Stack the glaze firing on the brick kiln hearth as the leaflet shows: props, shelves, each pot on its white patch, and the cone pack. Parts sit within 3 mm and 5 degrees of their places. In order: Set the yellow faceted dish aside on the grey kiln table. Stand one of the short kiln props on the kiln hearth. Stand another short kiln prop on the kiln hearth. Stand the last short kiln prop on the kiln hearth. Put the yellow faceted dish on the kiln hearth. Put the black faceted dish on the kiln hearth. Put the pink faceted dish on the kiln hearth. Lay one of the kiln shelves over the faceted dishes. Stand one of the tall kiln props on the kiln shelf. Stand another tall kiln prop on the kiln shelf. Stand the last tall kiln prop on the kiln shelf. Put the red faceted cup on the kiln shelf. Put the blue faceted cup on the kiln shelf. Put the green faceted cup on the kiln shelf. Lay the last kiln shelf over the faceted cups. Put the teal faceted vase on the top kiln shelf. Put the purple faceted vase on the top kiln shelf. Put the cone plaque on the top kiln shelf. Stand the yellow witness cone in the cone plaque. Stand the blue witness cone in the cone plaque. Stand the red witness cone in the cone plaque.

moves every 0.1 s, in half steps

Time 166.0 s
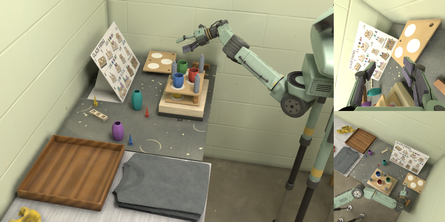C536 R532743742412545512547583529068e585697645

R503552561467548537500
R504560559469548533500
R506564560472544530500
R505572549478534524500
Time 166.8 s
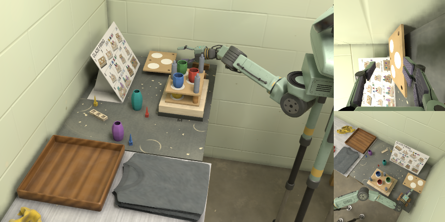C536 R533766758411526538523597489068e586713651

hold
R500504500
hold
hold
R498512499500500500460
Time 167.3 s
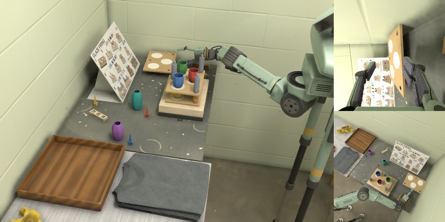C536 R533767758411526539524597489068e586714652

R496526500500500500460
R490546505500500500460
R482556508
R470552512
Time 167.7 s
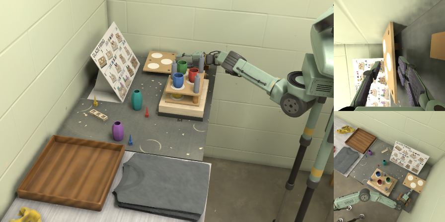C536 R530777759411526538524597489040e588721653

R461538518
R460518517
R465508515
R472502511
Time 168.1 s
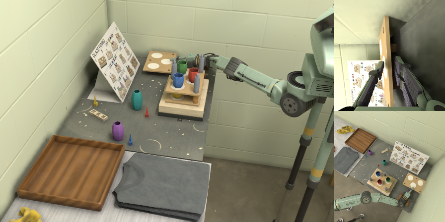C536 R522781762411526538524597489027e592730656

R484500509
R494500504
hold
hold
hold
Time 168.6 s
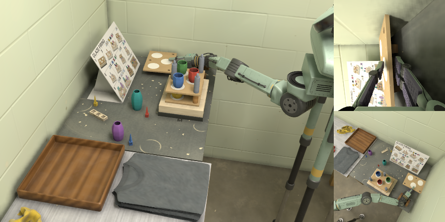C536 R520781763411526538524597489027e593732657

hold
hold
R497500501
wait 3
R500500500501500498472
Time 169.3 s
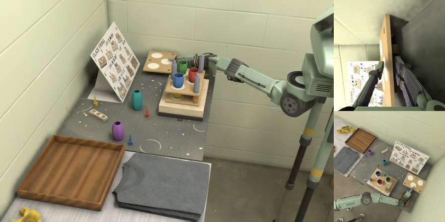C536 R520781763411526539524597489027e593733657

hold
R500500500500500500500
hold
hold
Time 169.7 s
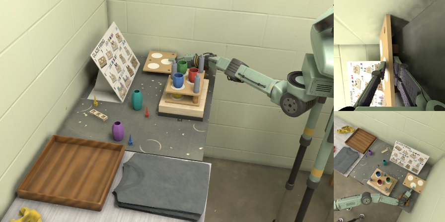C536 R520781763411526539524597490018e593733657

hold
hold
hold
R502508501
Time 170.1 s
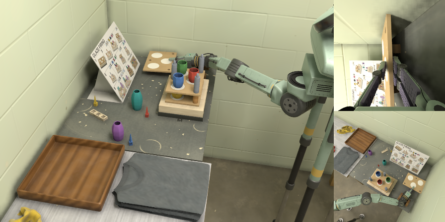C536 R520780763411523539521597492015e594733657

R503500497
R507488494495502496500
R512464485500502506500
R521440478504500518500
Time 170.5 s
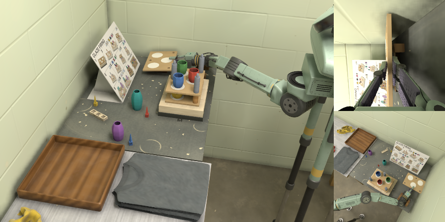C536 R521776762410519540518598494009e590729656

R536416473507500528500
R545388472511500534500
R554380469510500525500e491410479
R560382469504502512500
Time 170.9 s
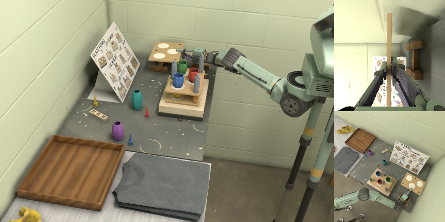C536 R531758756409500541500600500009e586713651

R560386469502506505500
R564392466502508505500e486414457
R566394465502508505500e484428451
R569394464500510504500e478442445
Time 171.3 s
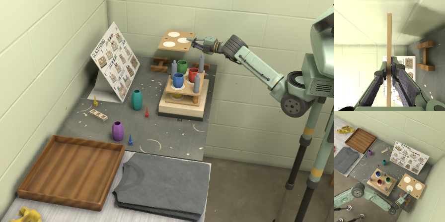C536 R544737748411500546500600500009e583694642

R570394462500510504500e478450445
R572396460502510505500e479460447
R573402463502510507500e477478453
R569414468502510507500e475498463
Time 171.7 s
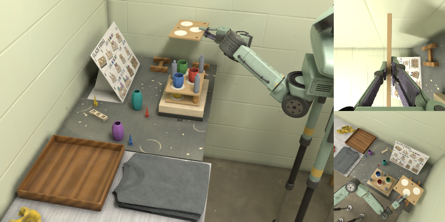C536 R560718740415501552500600499009e578686630

R563426474504508506500e486494476
R554442481504506506500e495496490
R540462491502504505500e496506499
R525476496e496510500
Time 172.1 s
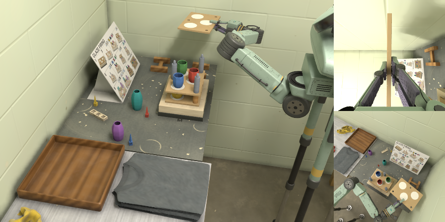C536 R571707736417500556500600500009e576686627

R510484497e497506501
hold
hold
hold
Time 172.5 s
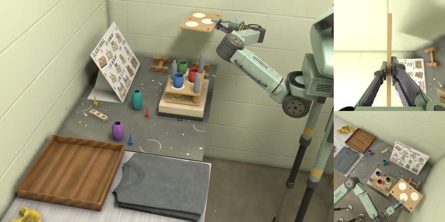C536 R572705736417500556500600500009e575687627

R502496501502500505500
hold
B501501501
B503506504
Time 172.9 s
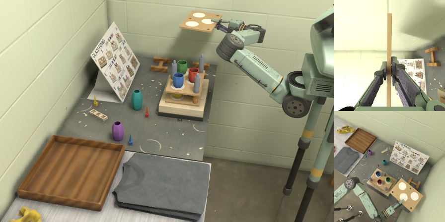C536 R572705736417499556499600500009e575687627

B506512508
B509519512
B511525516
R499496497 B513530519
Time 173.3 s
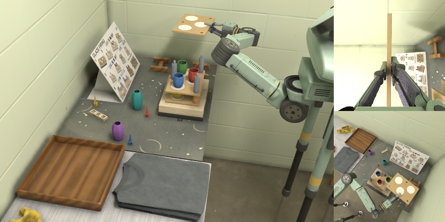C536 R560705723415499553499600500009e569687616

B515533521
B517537524
R501496498500500504500 B517540526
R501496498 B518542527
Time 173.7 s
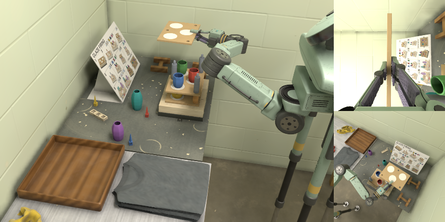C536 R539706697412499547499600500009e556687593

B519542527
B519542527
R502498501500500504500 B518541526
B516537524
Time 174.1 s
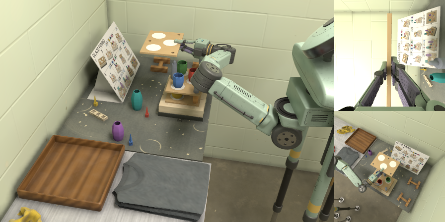C536 R519705668408498540498600500009e544687565

B515534523
B513530520
B511525516
B509519512
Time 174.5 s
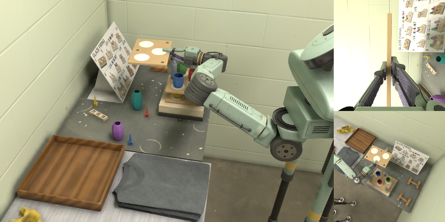C536 R507705647406498535498600500009e537687544

R501496503 B506513508
B503507504
hold
hold
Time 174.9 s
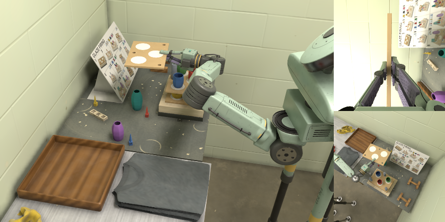C536 R504705642406498534498600500009e535687538

hold
hold
hold
R504488501499500502500
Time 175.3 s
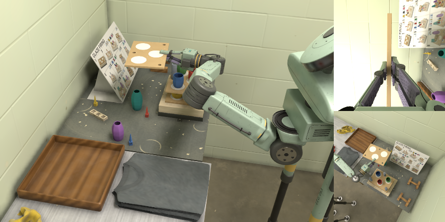C536 R504705643406498533498600500009e535687538

R511478506
R531474515
R554482528500502504500
R576496543500506504500
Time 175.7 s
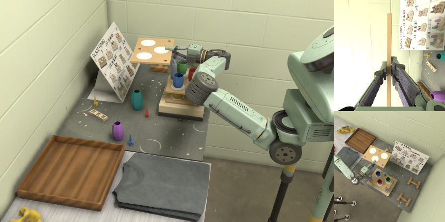C536 R512702647406499534499600500009e537686542

R590510550500508504500
R597522555500508504500
R600526558500510504500
R602530559501510503500
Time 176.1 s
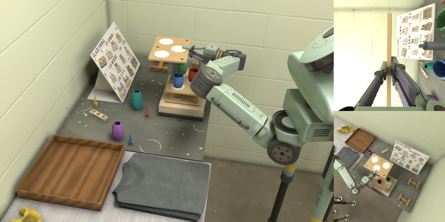C536 R533707659408498540498600500009e543689557

R597534555499510502500
R585538548499508502500
R567538538500506504500
R544538525e530512539
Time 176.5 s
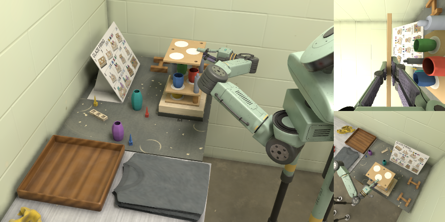C536 R550716669410499544498600500009e551694571

R527538514e528498527
R512530507e518496515
R504518501
R501508498
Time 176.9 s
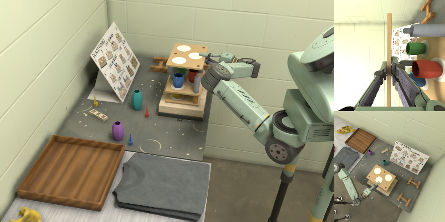C536 R552722670410499544499600500009e555695575

R501502498
hold
R500496500
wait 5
R503494499
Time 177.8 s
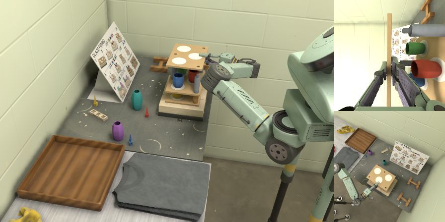C536 R552722670410499544499600500009e555695575

hold
hold
hold
R500508500501498503500e506500507
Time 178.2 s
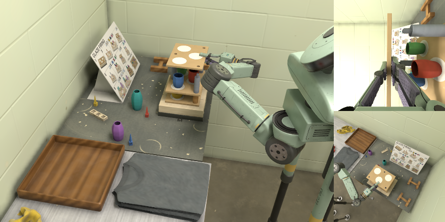C536 R553722670410499544499600500009e555695575

R498520499503496503500e511500510
R498532499502496505500e516500514
R498536499e512506513
R500532500500498504500e510508512
